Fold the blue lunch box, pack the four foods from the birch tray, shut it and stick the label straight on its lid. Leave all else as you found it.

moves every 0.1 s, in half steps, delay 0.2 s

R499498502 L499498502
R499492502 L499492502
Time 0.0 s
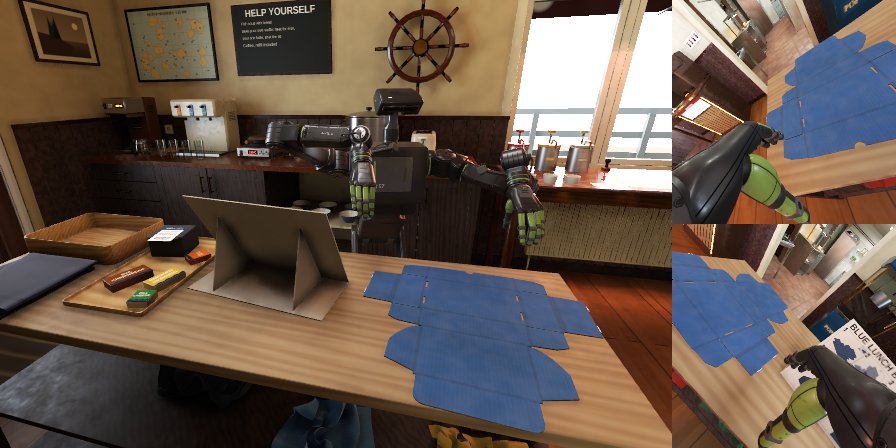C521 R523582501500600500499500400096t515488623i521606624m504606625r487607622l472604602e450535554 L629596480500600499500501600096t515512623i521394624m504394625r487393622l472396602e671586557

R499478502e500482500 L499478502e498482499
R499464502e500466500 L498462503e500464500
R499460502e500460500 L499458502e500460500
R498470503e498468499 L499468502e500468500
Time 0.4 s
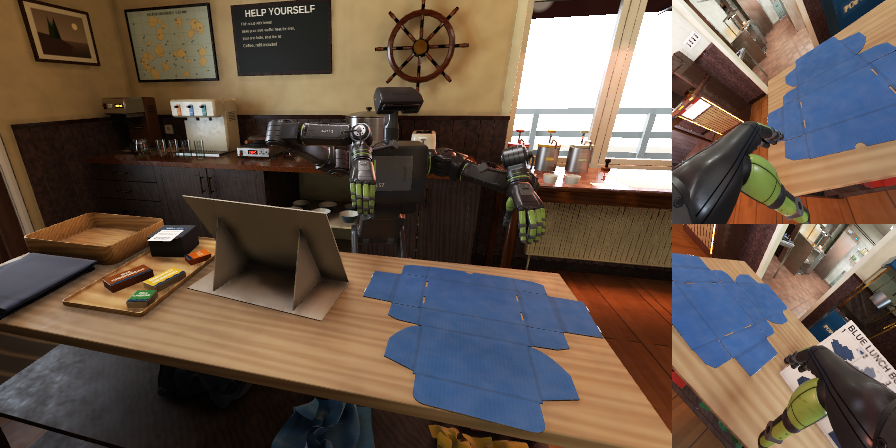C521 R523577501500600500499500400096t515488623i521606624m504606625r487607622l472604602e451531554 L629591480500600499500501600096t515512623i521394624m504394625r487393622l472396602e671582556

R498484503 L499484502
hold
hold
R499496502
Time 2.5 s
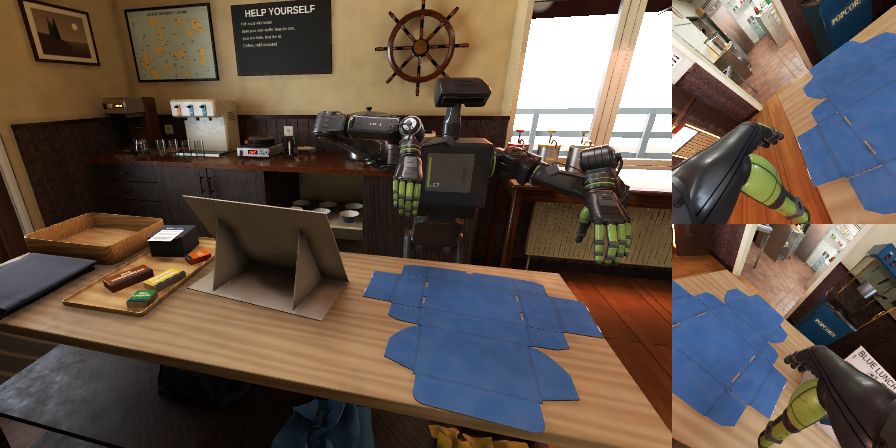C521 R556574476499600500476500403096t515488623i521606624m504606625r487607622l472604602e497527546 L654588431499600500524500597096t515512623i521394624m504394625r487393622l472396602e712578496

B505513493
hold
hold
hold
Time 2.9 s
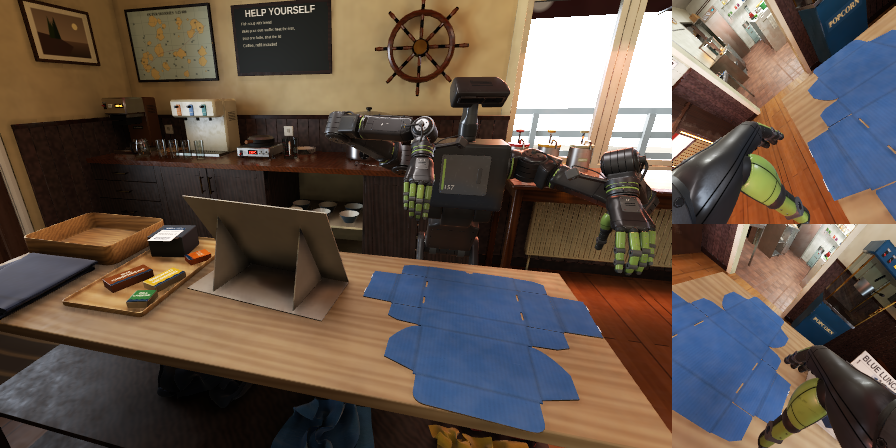C521 R559574474499600500473500404096t515488623i521606624m504606625r487607622l472604602e502527544 L656588426499600500526501597096t515512623i521394624m504394625r487393622l472396602e716578489

hold
hold
hold
hold
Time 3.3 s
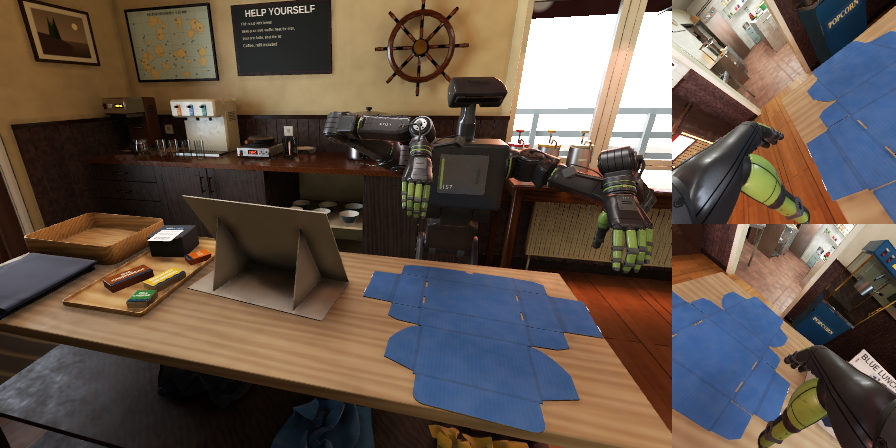C521 R558574474500600500473500404096t515488623i521606624m504606625r487607622l472604602e502527544 L655588426500600500526501597096t515512623i521394624m504394625r487393622l472396602e716578489

hold
hold
Li499500500m500505500r500501500
Li497500500m500529496r500518501l500505503
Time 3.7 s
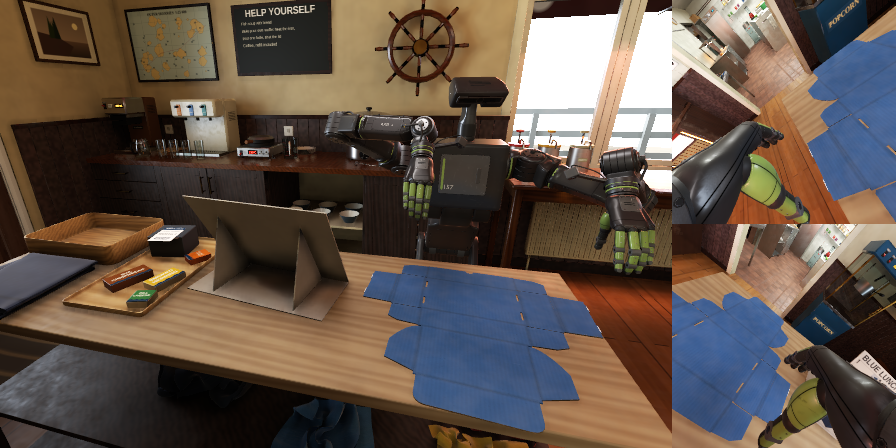C521 R558574474499600500473500404096t515488623i521606624m504606625r487607622l472604602e502527544 L655588426499600499526501597096t515512623i521394624m504394625r487393622l472396602e716578489

Li495500500m501554477r501547490l503533506
Li495500500m502554460r502563461l507560489
Lm502533455r502546449l507559460
Lm501511470r501520456l502532454
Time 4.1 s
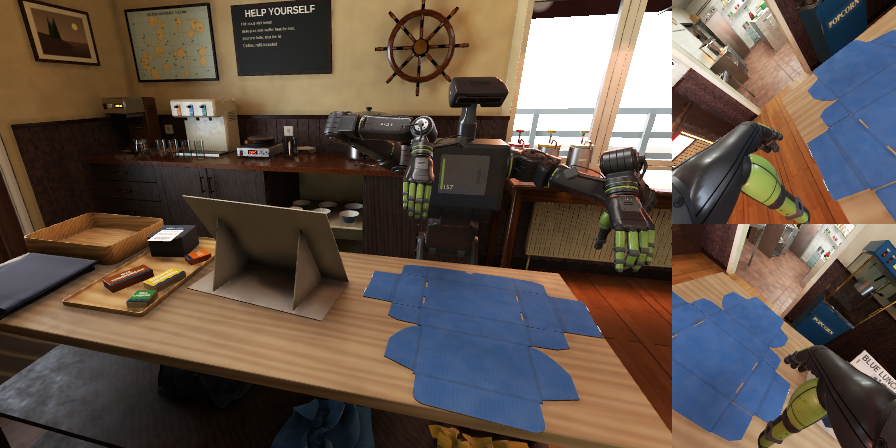C521 R558574474499600500473500404096t515488623i521606624m504606625r487607622l472604602e502527544 L655588426500600500526501597077t515512623i517395624m505445605r488440611l476429608e716578489

Ll501506468
Lm500501496r501501493l500499489
Lr501500498l501500498
Lr501500499l501500498
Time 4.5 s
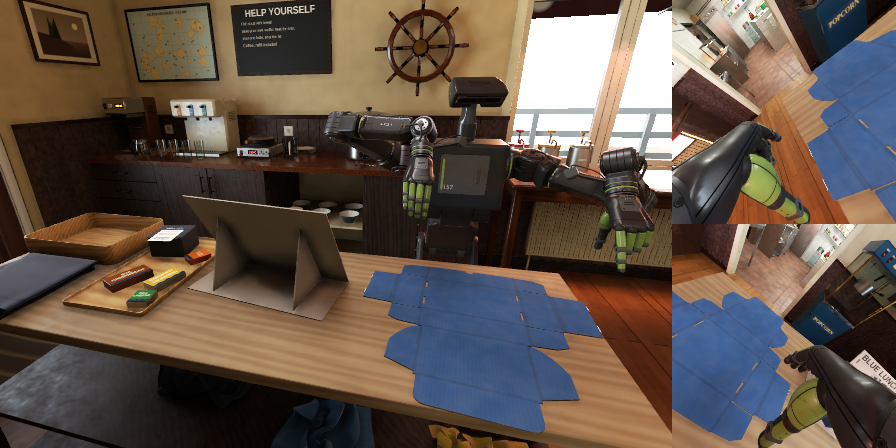C521 R558574474500600500473500404096t515488623i521606624m504606625r487607622l472604602e502527544 L655588426500600499526501597072t515512623i515395624m506456575r489460568l478461563e716578489

Ri498500500m500487500r500495501 Lr500500499
Ri496500500m500461491r500472499l501485506
Ri495500500m501443468r501440477l505454502
Rm502452453r502440452l507436478
Ri498500500m502475459r504464447l506451454
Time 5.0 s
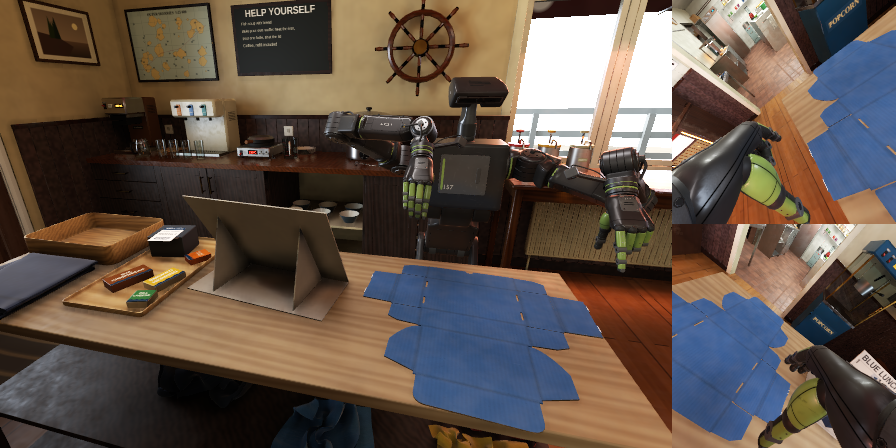C521 R558574474500600500473500404084t515488623i518606624m504568616r486576620l473587609e502527544 L655588426500600499526501597072t515512623i515395624m506457574r490460566l479461560e716578489

Rr502491466l504479458
Rm501499492l501499476
Rm500500498r500501497
Rt500502501i499498501r500500498l501501497 L499498502t500498501i500504501
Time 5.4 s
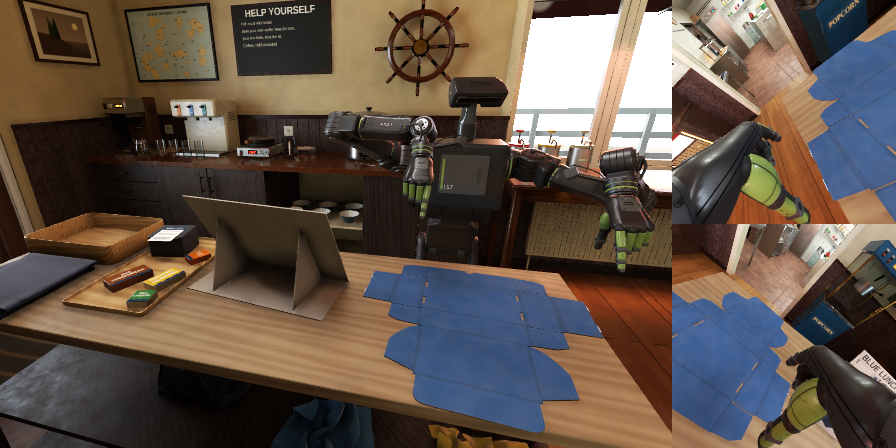C521 R558574474500600500473500404072t515488623i516605624m506543576r490540568l478538565e502527544 L655588426500600499526501597072t515512623i515395624m506457574r490460566l479461560e716578489

R497504494498490499500t500512501i499489501r500500499 L489498503499510502500t500488502i500517499
R492510482496474500500i500488501 L473498503496524502500i500517498
R490514473494466499500t500513501i500488499l500500499 L463498504496532502500t500487501i500514493
R490514473494464499500i500488490 L460498505496534502500i501512484
